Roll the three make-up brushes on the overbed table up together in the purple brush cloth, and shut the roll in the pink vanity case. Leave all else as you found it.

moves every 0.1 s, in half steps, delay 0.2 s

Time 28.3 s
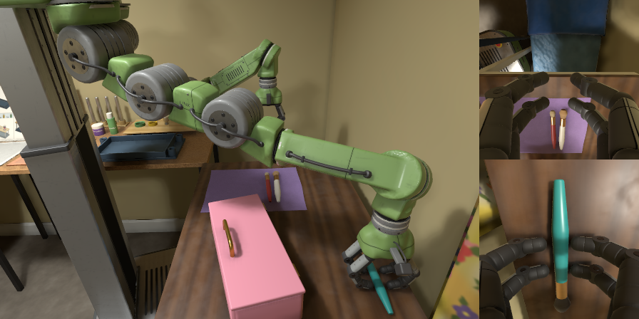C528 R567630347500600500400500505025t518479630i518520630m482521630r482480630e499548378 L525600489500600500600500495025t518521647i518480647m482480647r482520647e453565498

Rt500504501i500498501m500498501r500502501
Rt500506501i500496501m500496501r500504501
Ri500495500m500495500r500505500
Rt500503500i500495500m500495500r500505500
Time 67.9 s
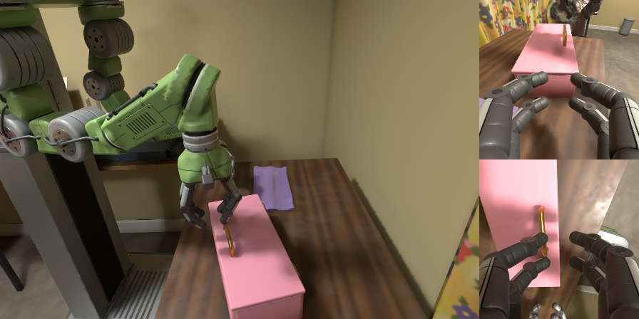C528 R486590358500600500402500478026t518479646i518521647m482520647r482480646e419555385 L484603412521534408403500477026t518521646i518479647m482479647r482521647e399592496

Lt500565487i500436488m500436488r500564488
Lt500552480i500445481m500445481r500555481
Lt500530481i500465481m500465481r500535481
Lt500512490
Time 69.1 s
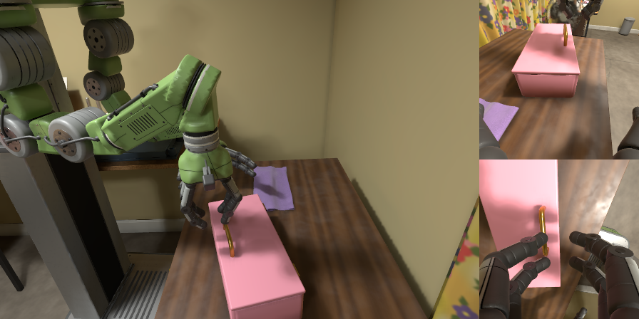C528 R487591358500600500402500478026t518479646i518521647m482520647r482480646e419555385 L485604411521534408403500478126t518598630i518402631m482402631r482598632e399592496

R522526506 L534540462t500495503i500504503m500505503r500496502
R511528504e507516500 L529534461t500498501i500505502m500505502r500495502e523500488
R503528502e499510502 L519530463t500491505i500516508m500516508r500485507e517496491
R499528502e497502501 L511526465t500501499i500500501m500499499r500501499e529498482
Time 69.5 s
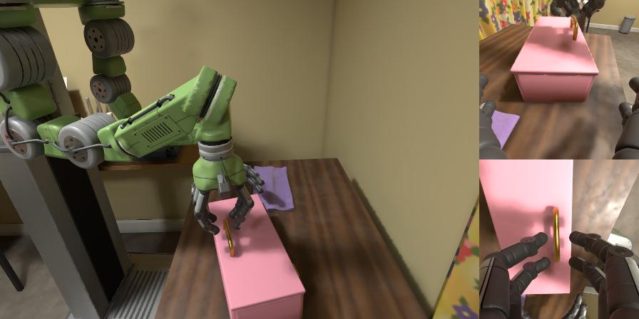C528 R492596359500600500402500478026t518479646i518521647m482520647r482480646e424558385 L492612403520534408402499479126t518588637i518412637m482412637r482587638e407593493

R497528501e497512501 L508522466t500494503i500510505m500509504r500491504e515498490
R499526502 L508518470t500502499i500494497m500494497r500507497
R499520502500502500500 L506514478
L502506489
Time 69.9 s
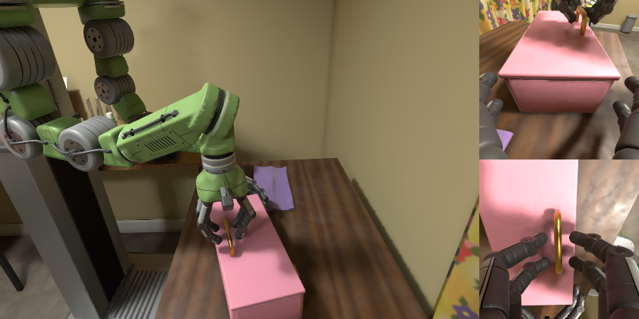C528 R492602359500600500402500478026t518479646i518521647m482520647r482480646e423560385 L494617395520534408402500478126t518583640i518421642m482420641r482579642e413592489

Lm500497499
hold
hold
Rt500504500i500495500m500494500r500505500 Lt500496503i500504503m500503502r500495503
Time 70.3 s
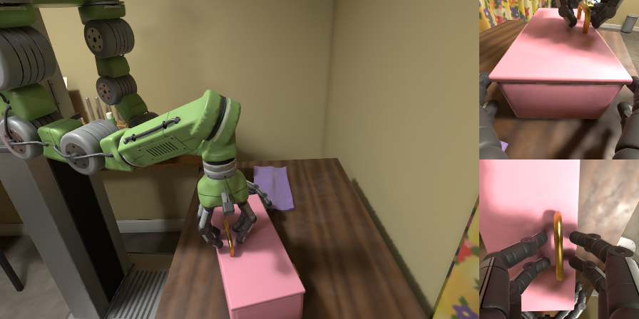C528 R492604359500600500402500479026t518479646i518521647m482520647r482480646e423562385 L495619393520535408402500478126t518586639i518414639m482414639r482586639e415592487

Lt500490507i500510507m500509506r500489507
Rt500504500i500495500m500494500r500505500 Lt500489507i500512507m500511507r500488507
Rt500504500i500495500m500494500r500505500 Lt500490505i500513505m500511506r500489505
Rt500504500i500495500m500494500r500505500 Lt500504497i500501500m500512503r500488502
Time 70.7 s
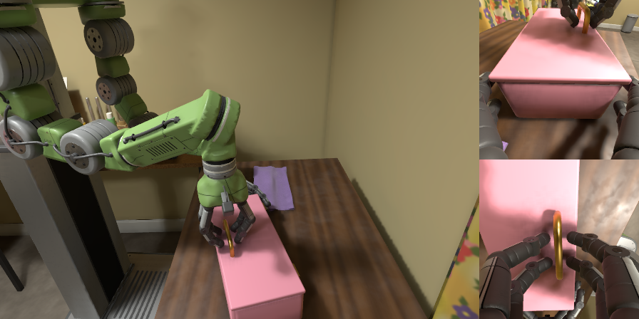C528 R492604359500600500402500479018t518483646i518517647m482516647r482484646e423562385 L495619393520535408402500478126t518580643i518419643m482418642r482580643e415592488

Rt500504500i500495500m500494500r500505500 Lt500505497m500511502r500496501
Rt500504500i500495500m500494499r500505500 Lt500494502i500514505m500510503r500487504
Rt500504500i500495500m500494499r500505500 Lt500480507i500532509m500527507r500468507
Rt500504500i500495500m500496500r500505500 Lt500471507i500546507m500543506r500451505
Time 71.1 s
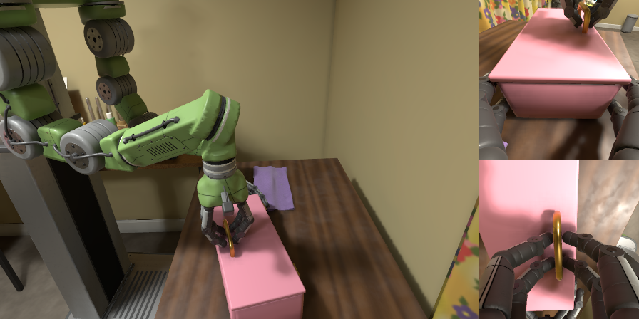C528 R492604359500600500402500479009t518487646i518512647m482510647r482489647e423562385 L495619393520535408402500478126t518581643i518422644m482428646r482572646e415592488

Rt500504500i500495500r500505500 Lt500475506m500544505r500451505
Rt500504501 Lt500478505m500545504r500451504
Rt500501499i500497498m500495498r500504498 Lr500453504
Rt500510495i500485492m500484492r500516492 Lm500544504
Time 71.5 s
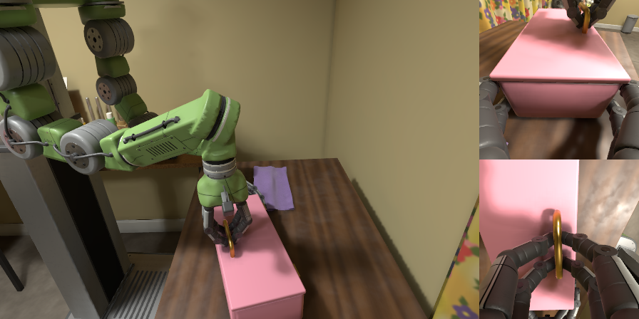C528 R492604359500600500402500479000t518492647i518506647m482506648r482493648e423562385 L495619393520534408402500478126t518573645i518429646m482430647r482571647e415592488

Rt500506497i500490496m500490495r500511495
Rt500504499i500494498m500493497r500507497
R499496502t500503499m500494497 L500500500503502499500
R499494502 L499502497509502501500
R501490503m500494497r500506497 L499504497512500503500
R502488501 L499506495515500502500m500542504
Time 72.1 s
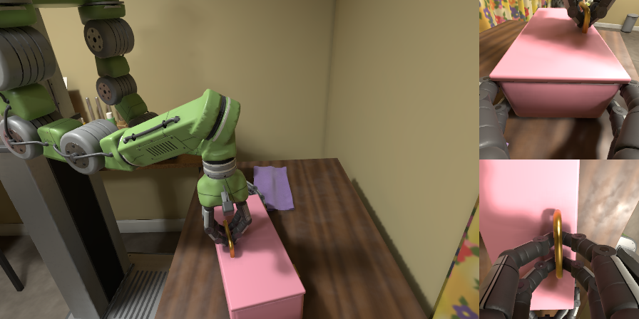C528 R492604359500600500402500479000t518493647i518505647m482506647r482494647e423562385 L495619393520535409402500479126t518573645i518429646m482430647r482571647e415592487

R503488502t500506497i500490495m500488495r500511495 L499508495517502503500
R506484501t500515492i500477487m500475486r500524487 L499508495517502503500
R507478504t500523486i500465476m500465477r500532478 L498510496515500502500
R507474504t500522486m500465475r500533476 L498510496
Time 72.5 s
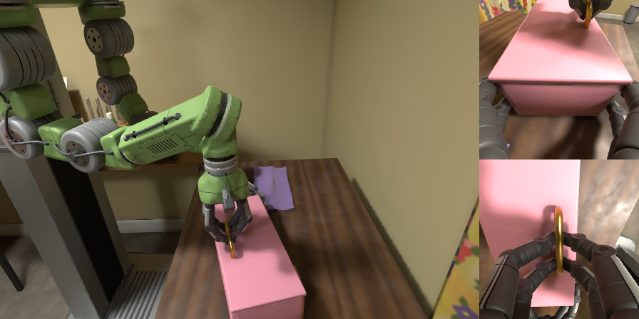C528 R493603359499600500402499479000t518494646i518504647m482504646r482497646e424561385 L496619392519542411402499479126t518573645i518429645m482430647r482571647e416591486

R509480505t500521487i500471480m500466477r500531479
R515476506t500524485i500468477m500463474r500534476 L497508498506500501500
R521472507 L496506500504500500500
R527470509 L497506501503502499500
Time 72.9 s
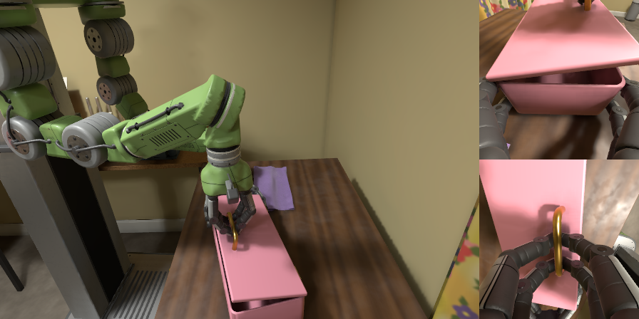C528 R495598360500600500402500479000t518494646i518501645m482505647r482497646e426558385 L496619392519543412402500478126t518573644i518429645m482430647r482571647e417590486

R533470510t501525485i500468477e530468496 L496504502500500500500
R540468511e534462497 L496504502498500499500e497502501
R544470512 L496502502
R544476512 L498502503501502498500t501479506m499544504
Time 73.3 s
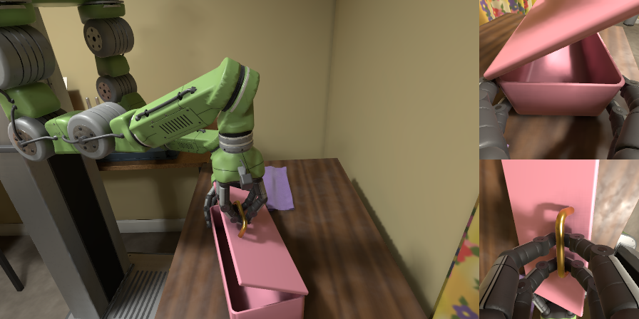C528 R502592361500600500402500479000t518493646i518502645m482506647r482497646e431553384 L495619392520540410402499478126t518573645i518429646m482430647r482571647e416590486

R533478510
R515488506
Rt500520488i500474483m500469480r500528482
Rt500513493i500483490m500478488r500518490 Lm499542504
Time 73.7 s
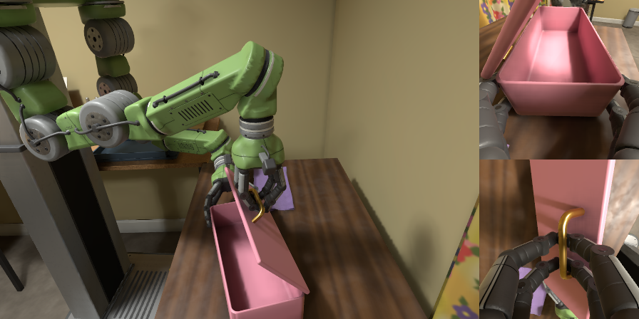C528 R510588363499600500402499479000t518493646i518502645m482506647r482496646e439547384 L496619393520539410402500479126t518573645i518429646m482430647r482571647e416591487

Rt500506497i500493496m500488494r500508496
R510496503t500501499i500499499m500494497r500503498 Lt500488504i500522506m500523505r500474506
R536492509t500479503i500522505m500518503r500480504 Lt500499500i500502501m500502501r500498501
R555490513t500454502i500544505m500543503r500451503 Lt500501500i500500501m500499500r500501500
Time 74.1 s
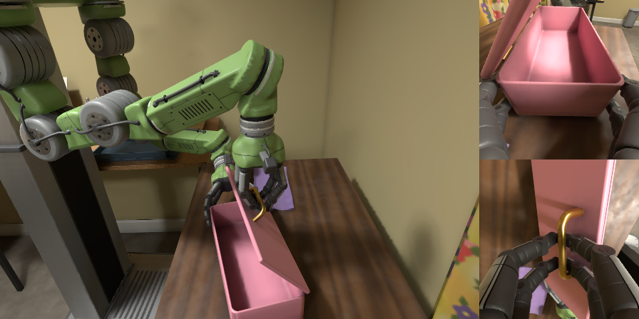C528 R510587363500600500402500479000t518492647i518503646m482506647r482495646e439547384 L496619393520539410402500478126t518573645i518429646m482430647r482571647e416591487

R560490516t500453500i500556500m500557499r500444500 Lt500501501i500500501m500499501
R558494515t500465496i500543496r500459496 L497496510500500500500t500501501i500501501m500499500r500501500
R557496514i500523496m500525495r500481496 L492486526497500498500t500501501i500501502m500499500r500501500
R554498515t500494499i500510497m500512496 L490474538494500499500t500505497i500495498m500493496r500507496
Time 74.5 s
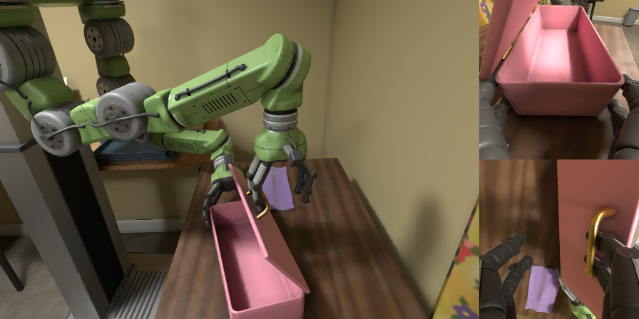C528 R522586365499600500402499479089t518446649i518550650m482551650r482447650e448543383 L495619393520539410402500479126t518577644i518424645m482427647r482574646e416591487

R553502517i500504498m500502499 L488468544492500498500t500510494i500489494m500487492r500512493
R552506514m500498500 L490466550t500510493i500488492m500487491r500512492
R547508511i500499499m500496501 L489462556t500506496m500491494r500508495
R541508512t500501500i500497501m500496501r500501500 L485456565497502501500i500496497
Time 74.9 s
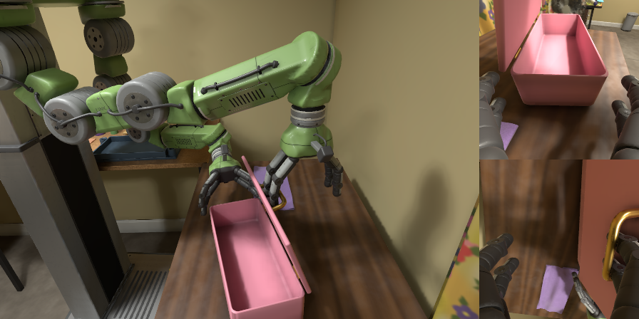C528 R534587368499600500402499479115t518436647i518567646m482567646r482436647e459539383 L493614401520536409402500478126t518584640i518418642m482418642r482582642e411592490

R535508511i500497501m500496501 L485450579
R527508509m500497500 L489450591
R518506506 L500458597
R507494504i500499500 L513468602
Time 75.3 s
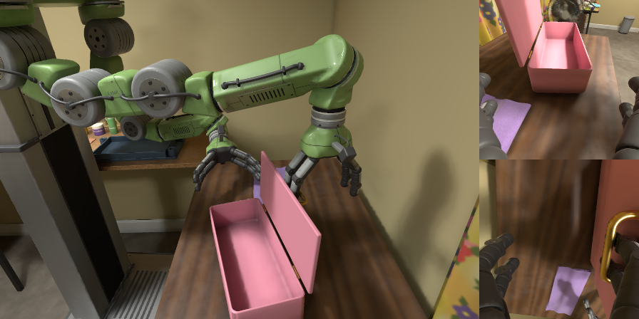C528 R543589370499600500402499479112t518437647i518564646m482563647r482437647e467533384 L491605416520535408402500479126t518588637i518412638m482412638r482588638e405591494

R501470503 L525480605
R496446500 L532488604
R491426499 L536492602
R488430500m500499500 L530494584
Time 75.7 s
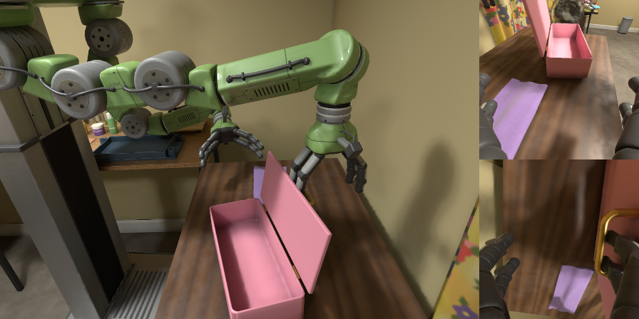C528 R545585370500600500402500479110t518437647i518563647m482562646r482437647e469530384 L494599437520534408402500479126t518588637i518412638m482412638r482588638e404589496

R490462501m500501500 L515496546
hold
hold
hold
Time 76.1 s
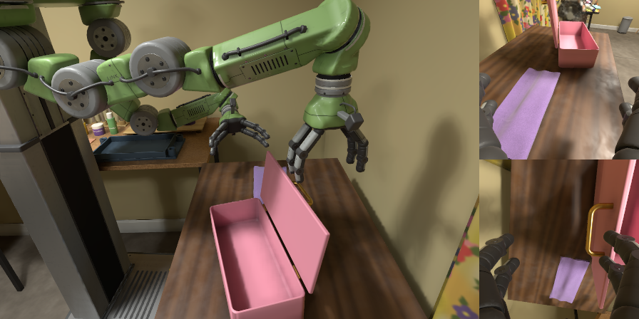C528 R544575371500600500402500479110t518437647i518563647m482562646r482437647e468523384 L499598451519534408402500479126t518588637i518412638m482412638r482588638e411588498

R496498500
R494498503t500502500i500498500m500497500r500501500 L501498505
R490496522t500508500i500492500m500492500r500507500 L512496539
R486496545500502500500t500512500i500488500m500488500r500511500 L527494578
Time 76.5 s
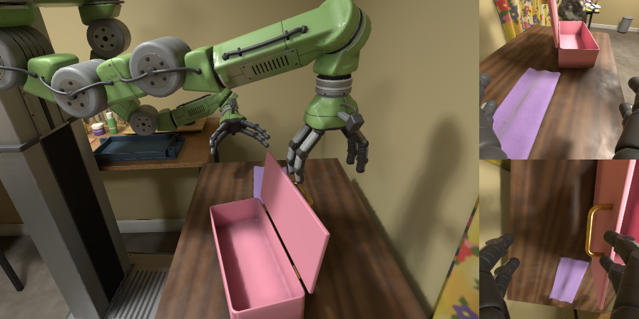C528 R544575370500600500402500479110t518437647i518563647m482563647r482437647e468523384 L499598451519534408402500479126t518588637i518412638m482412638r482588638e411588498

R481496572500506500500i500488500m500488500r500511500 L533494591
R477494593500508500500t500506500i500488500m500488500r500511500 L530496584
R471492606500508500500t500504500i500488500m500488500r500511500 L521496563
R469492609500508500500t500505500i500495500m500495500r500510500 L514496545
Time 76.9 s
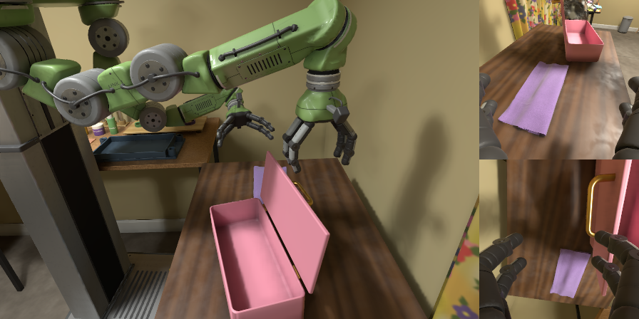C528 R541574381500600500402500482086t518449647i518550647m482550646r482448647e466526388 L505597466519534408402500479126t518588637i518412638m482412638r482588638e418586502

R467498610502510501500t500507500i500495500m500496500r500505500 L506498522
R463502608502510501500t500508500r500504500
R456516601501510503500t500502500i500490499m500490499r500509499 L498498499
R449530593501510503500t501500500i500499500m500499500r500501500 Le500508500
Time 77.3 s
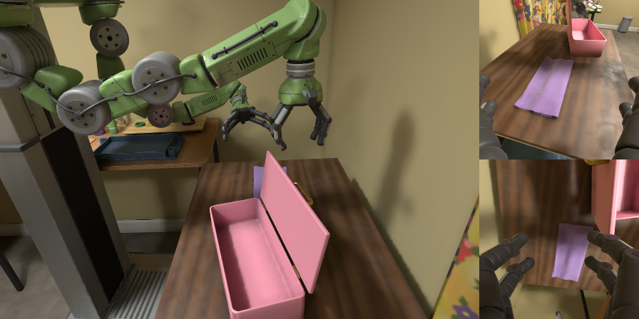C528 R535573405501600500401501488070t518456647i518542647m482542646r482458647e461531400 L508597474519534408402499479126t518588637i518412638m482412638r482588638e423584505

R442548577502510501500t500504500i500496500m500495500r500505500e455544534 L498498499
R438564564500508500500t500503499i500504500m500503500r500497500e447554525 Le500506500
R441580554500508500500t500502500i500503500m500503500e452568519 Le502500501
R450590547502508501500
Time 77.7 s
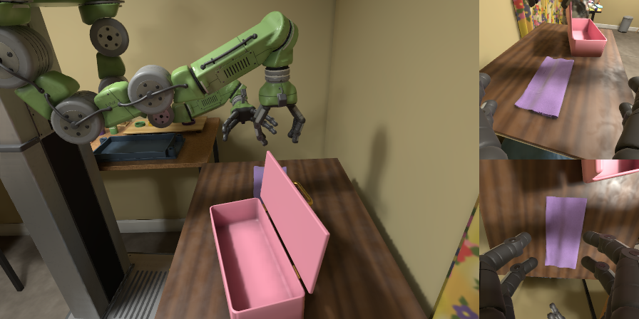C528 R524581424500600500400500496061t518460647i518537646m482537646r482463647e452539409 L508597474519534408402499479126t518588637i518412638m482412638r482588638e423584505

R467590541502508501500
R483586538502508501500
R492570530500506500500
R495550520500504500500
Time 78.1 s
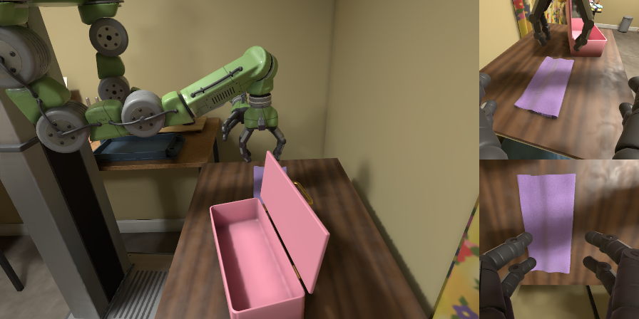C528 R515598433500600500400500501064t519460647i518540646m482540646r482460646e443554413 L508597474520534408402500479126t518588637i518412638m482412638r482588638e424584505

R497526510
hold
R498498499
hold
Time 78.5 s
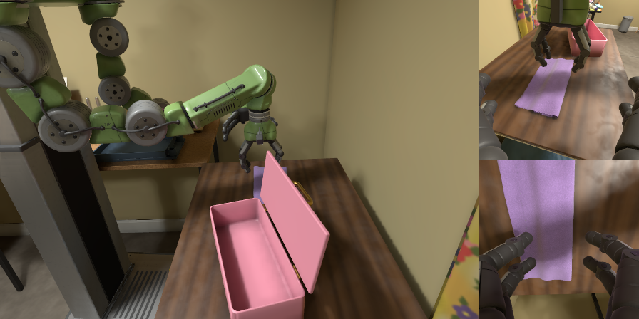C528 R515610438500600500400500504064t519460647i518540646m482540646r482460646e442561415 L508597474520534408402499479126t518588637i518412638m482412638r482588638e424584505

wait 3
R498498496 L498498496
hold
hold
R499498497
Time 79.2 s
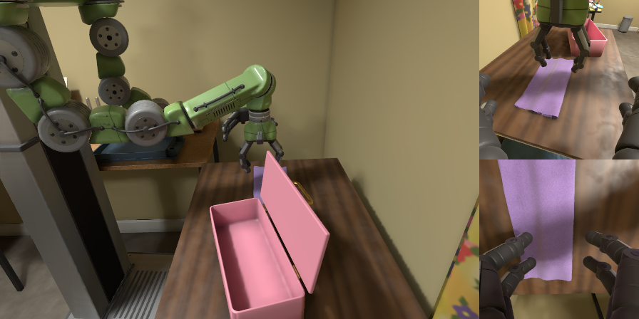C528 R515610438500600500400500504064t519460647i518540646m482540646r482460646e442561415 L508597474520534408402500479126t518588637i518412638m482412638r482588638e424584505

hold
R498506499
R496522500
R496538500
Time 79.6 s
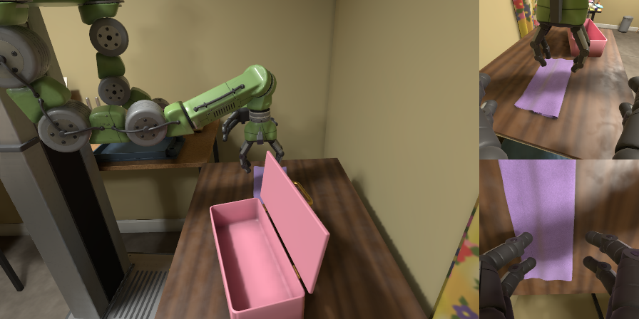C528 R515609438500600500400500504064t519460647i518540646m482540646r482460646e442561415 L508597474520534408402500479126t518588637i518412638m482412638r482588638e423584505

R497544498
R498542499
R498536499
R498532499
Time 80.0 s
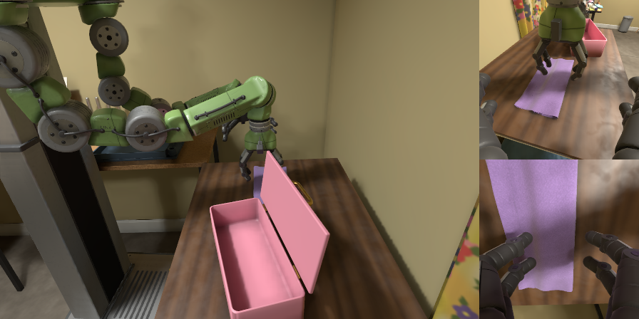C528 R515618438500600500400500504064t519460647i518540646m482540646r482460646e442565415 L508597474520534408402500479126t518588637i518412638m482412638r482588638e423584505

R497530498
R497522498
R498510499
hold
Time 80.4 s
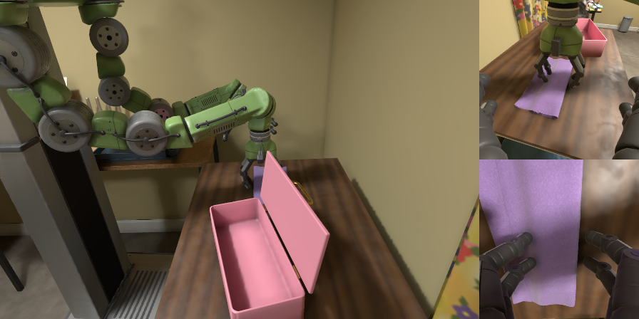C528 R514625438500600500400500504064t519460647i518540646m482540646r482460646e441568415 L508597474520534408402500479126t518588637i518412638m482412638r482588638e423584505

hold
hold
Rt500502500i500498500m500498500r500502500
Rt500505500i500495500m500495500r500505500
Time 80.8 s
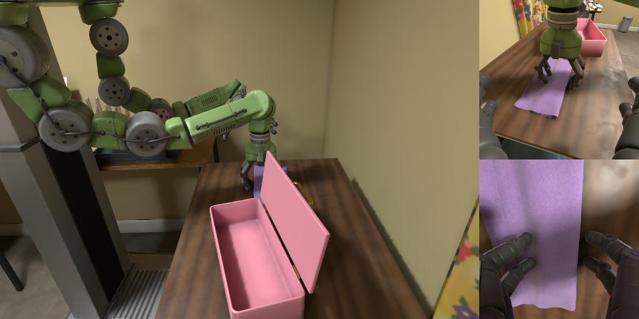C528 R515626438500600500400500504064t519460647i518540646m482540646r482460646e441569415 L508597474520534408402500479126t518588637i518412638m482412638r482588638e423584505

hold
Rt500505499i500495500m500495500r500505500
Rt500505499i500495500m500495500r500505500
Rt500505500i500495500m500495500r500505500
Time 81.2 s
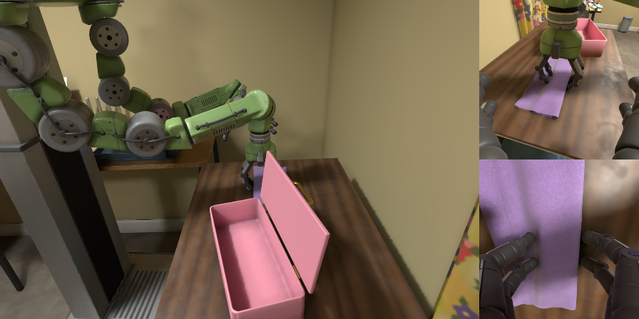C528 R515626438500600500400500504055t519464647i518536646m482536646r482464646e441569415 L508597474520534408402500479126t518588637i518412638m482412638r482588638e423584505

Rt500504500i500495500m500495500r500505500
Rt500504500i500495500m500495500r500505500
Rt500500501r500505500
Rt500499500i500495500m500495500
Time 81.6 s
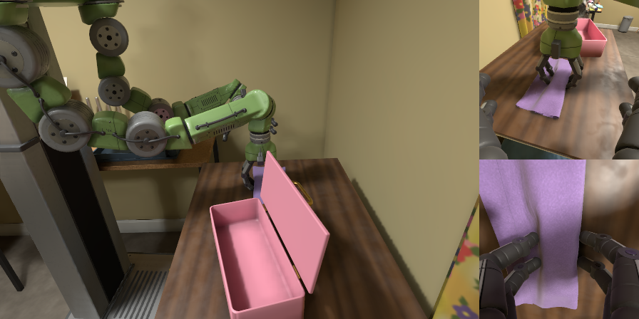C528 R515626438500600500400500504048t519469647i518533647m482532646r482468647e441569415 L508597474520534408402500479126t518588637i518412638m482412638r482588638e423584505

Ri500495500r500506500
Ri500495500m500495500r500506500
Rt500501500i500495500m500495500
Ri500494500m500495500r500506500
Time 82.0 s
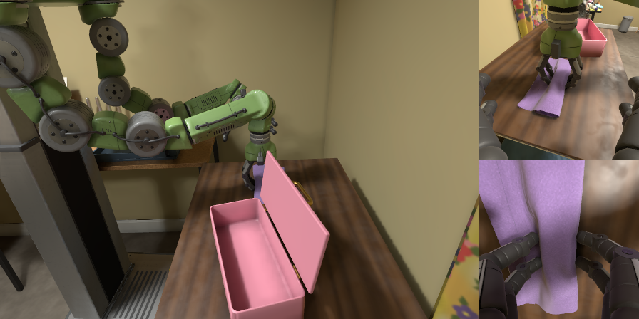C528 R515626438500600500400500504045t519468647i518529647m482529647r482471647e441569415 L508597474520534408402500479126t518588637i518412638m482412638r482588638e423584505

Ri500494500m500499500r500507499
Ri500499500
Rt500504499i500494498m500494498r500507498
Rt500509498i500487496m500486496r500514496
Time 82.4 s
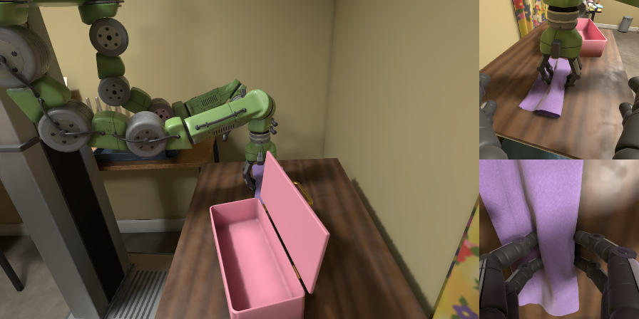C528 R515625438500600500400500504040t519469647i518525647m482527647r482473647e441569415 L508597474520534408402500479126t518588637i518412638m482412638r482588638e423584505

Rt500514496i500479492m500479493r500520493
Rt500515496i500478492m500478493r500521493
Rt500511498i500485495m500486496r500514496
Rt500509498i500487496m500489497r500512496
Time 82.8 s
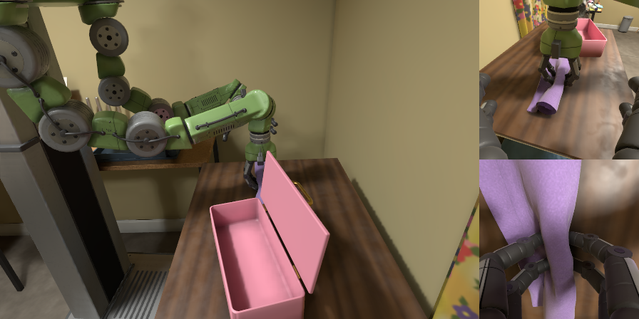C528 R515626438500600500400500504021t518477644i518514644m482514643r482486643e441569415 L508597474520534408402500479126t518588637i518412638m482412638r482588638e423584505

Rt500510498i500486496m500489497r500513496
Rt500510497i500485495m500488496r500514495
Rt500510497i500484495m500487495
Rt500510497
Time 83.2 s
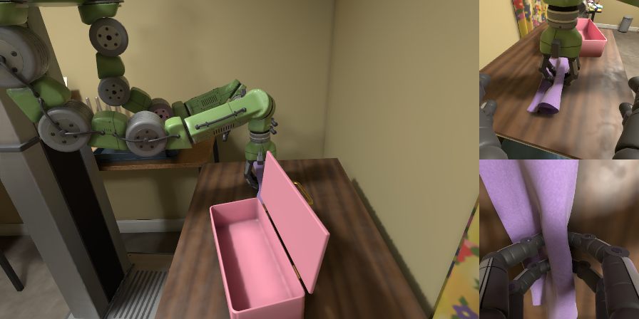C528 R515625438500600500400500504017t518481645i518513644m482511644r482487644e441568415 L508597474520534408402500479126t518588637i518412638m482412638r482588638e424584505

Ri500484495m500487495r500514495
Rm500487495
Rt500507498i500489496m500489496r500512496
Rt500502500i500495499m500495499r500506499
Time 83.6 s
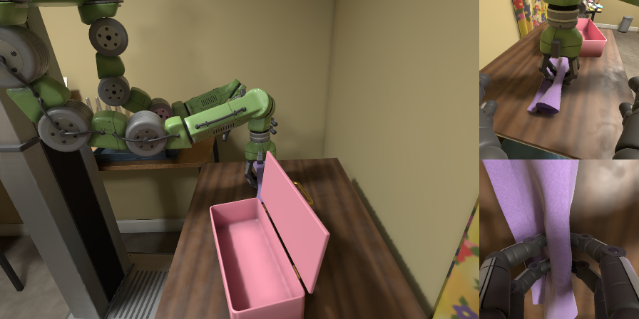C528 R515625438500600500400500504011t518483645i518510643m482510644r482488644e441568415 L508597474520534408402500479126t518588637i518412638m482412638r482588638e424584505

Rt500501500i500496500m500497499r500504499
Rm500496499r500505499
Rt500503499i500495499
R498496496
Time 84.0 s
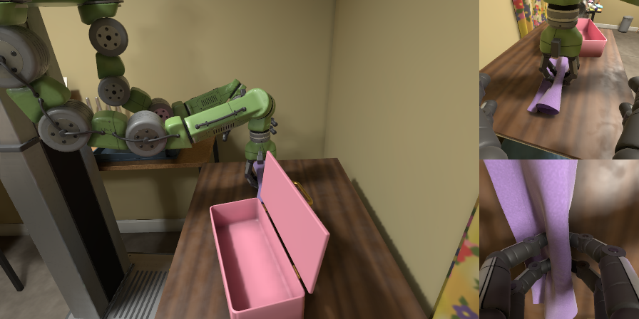C528 R515625438500600500400500504012t518483645i518511644m482511645r482488645e441568415 L508597474520534408402500479126t518588637i518412638m482412638r482588638e424584505

R498482496
R495468497i500494498m500494498r500506498
R488458497t500504499i500493498m500493498r500507498
R469452494501496498500t500505499i500492498m500492498r500508498 L497498498
